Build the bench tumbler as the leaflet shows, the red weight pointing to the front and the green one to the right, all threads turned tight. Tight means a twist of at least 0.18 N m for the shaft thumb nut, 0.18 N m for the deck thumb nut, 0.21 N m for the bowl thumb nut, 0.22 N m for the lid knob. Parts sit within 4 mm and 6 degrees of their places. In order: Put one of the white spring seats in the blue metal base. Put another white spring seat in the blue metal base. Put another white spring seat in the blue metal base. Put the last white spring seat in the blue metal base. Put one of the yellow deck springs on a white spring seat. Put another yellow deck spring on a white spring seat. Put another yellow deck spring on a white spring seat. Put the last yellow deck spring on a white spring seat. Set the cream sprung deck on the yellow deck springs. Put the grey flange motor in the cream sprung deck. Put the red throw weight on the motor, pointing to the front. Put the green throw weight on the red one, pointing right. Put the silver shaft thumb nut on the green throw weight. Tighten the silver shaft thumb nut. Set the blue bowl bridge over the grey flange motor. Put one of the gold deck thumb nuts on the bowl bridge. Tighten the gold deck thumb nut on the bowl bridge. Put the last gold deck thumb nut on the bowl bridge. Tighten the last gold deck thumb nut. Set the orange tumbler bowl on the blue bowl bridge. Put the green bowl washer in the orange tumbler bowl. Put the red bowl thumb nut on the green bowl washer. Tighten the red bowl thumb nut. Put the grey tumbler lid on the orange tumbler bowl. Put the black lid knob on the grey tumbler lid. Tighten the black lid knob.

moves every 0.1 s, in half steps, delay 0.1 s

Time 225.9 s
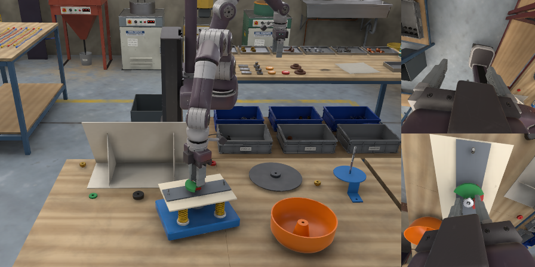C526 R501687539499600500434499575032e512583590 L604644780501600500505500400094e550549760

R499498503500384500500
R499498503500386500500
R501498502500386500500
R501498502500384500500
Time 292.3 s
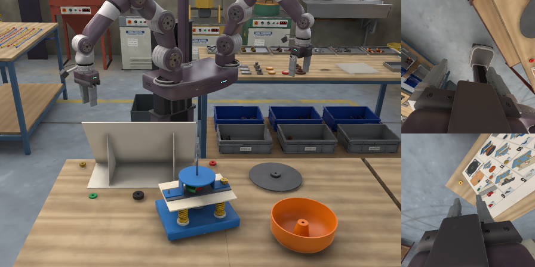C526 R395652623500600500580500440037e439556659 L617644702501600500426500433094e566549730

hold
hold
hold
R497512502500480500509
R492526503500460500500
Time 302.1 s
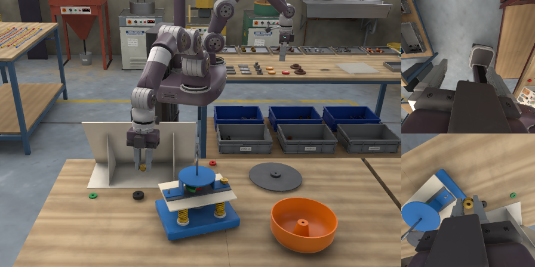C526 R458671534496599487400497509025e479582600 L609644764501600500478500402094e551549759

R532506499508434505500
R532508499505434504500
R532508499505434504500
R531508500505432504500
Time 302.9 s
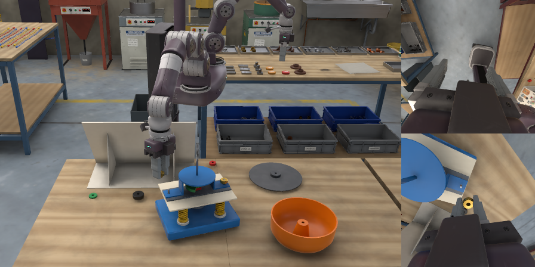C526 R472676532498600493442493419025e485586596 L609644764501600500478500402094e551549759

R524520501507448500500
R518518503507462500500
R511512502506476498500
R507508503504486500500
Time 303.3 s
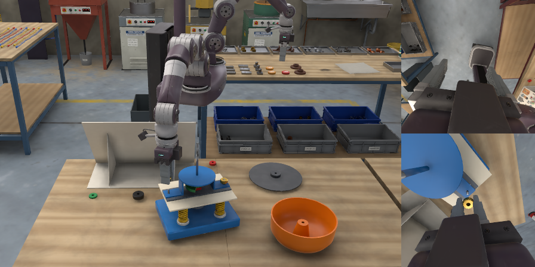C526 R477681532499600498474497403025e487590593 L609644764501600500478500402094e551549759

R502504503502492499500
R501500502500496500500
R499500503500498500500
hold
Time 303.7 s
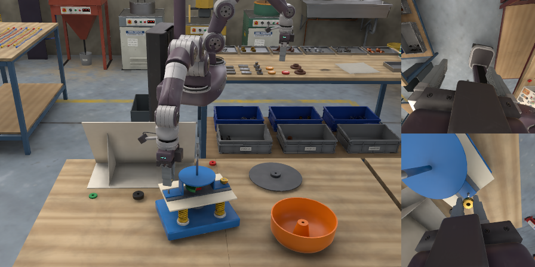C526 R478682532500600499480499402025e488592592 L609644764501600500478500402094e551549759

hold
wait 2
R498514501
R498528501501500502500
R498526501
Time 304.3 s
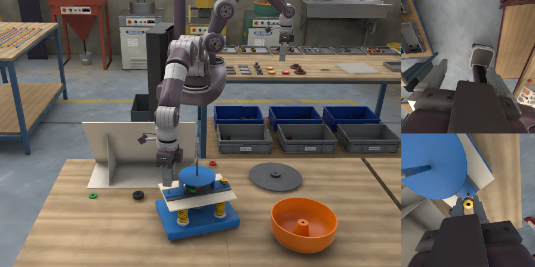C526 R478684532500600499480499402025e487593592 L609644764501600500478500402094e551549759

R499516503
R499506503
hold
hold
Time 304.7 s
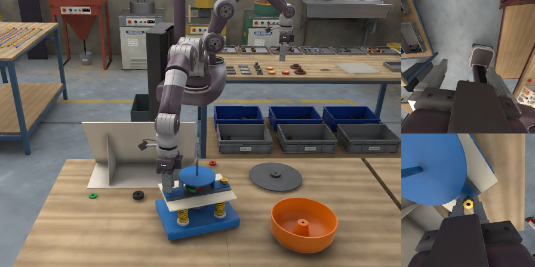C526 R478688531499600500480500402025e488596591 L609644764501600500478500402094e551549759

hold
R499502503
R499508503
R499510503
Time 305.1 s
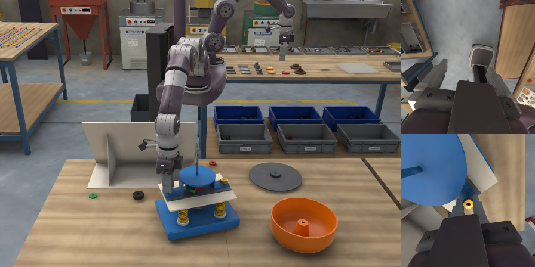C526 R478689532499600500480500402025e488597591 L609644764501600500478500402094e551549759

R499508503500508500500
R499504503500548500500
R499500503500590500500
R499500503500610500500
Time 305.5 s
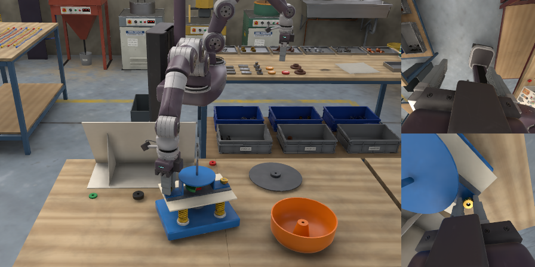C526 R478690531499600500456499410025e487598590 L609644764501600500478500402094e551549759

R499500503500614500500
R499500503500614500500
R499500503500614500500
R499500503500614500500
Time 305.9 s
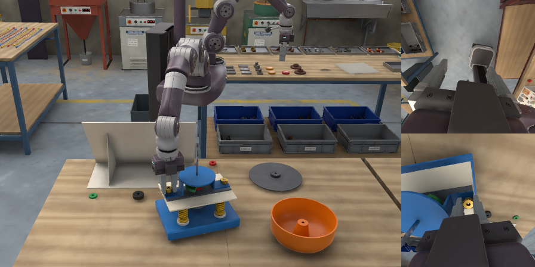C526 R478690531499600500403499476025e487598590 L609644764501600500478500402094e551549759

R499500503500614500500
R499500503500614500500
R499500503500606500500
R499500503500566500500
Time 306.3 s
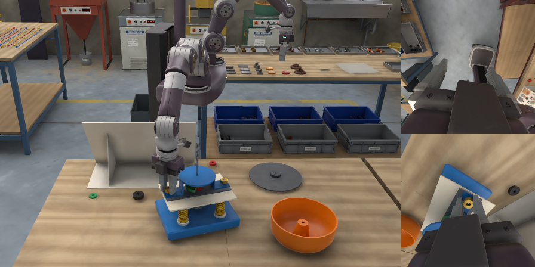C526 R478690531500600500419500558025e487598590 L609644764501600500478500402094e551549759

hold
hold
hold
R499500503500500500510
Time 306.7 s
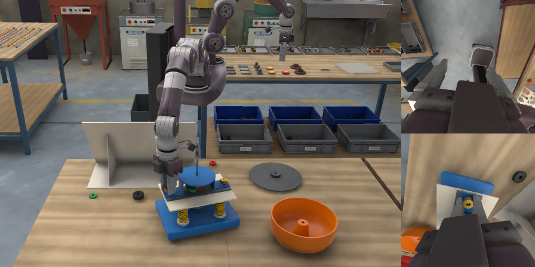C526 R478690531500600499431500573025e487598590 L609644764501600500478500402094e551549759

R499500503500500500507
hold
hold
R499496503498474501500
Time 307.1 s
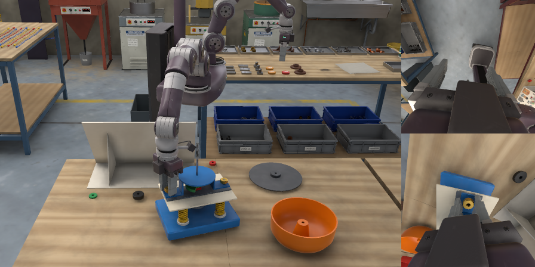C526 R478691531500600500431500573032e487598590 L609644764501600500478500402094e551549759

R499494503500426500500
R502496503500394500500
R501498502500386500500
R499498503500384500500
